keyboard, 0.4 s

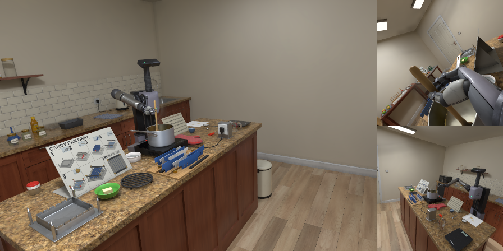R -281 361 1877, 91 5 -41, -41 4 -91, 10, tips 14 24 105, 22 46 105, 7 46 105, -9 37 46. Base. Camera 657, -2 26 97, 100 8 0

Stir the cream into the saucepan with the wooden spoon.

> s1 x10
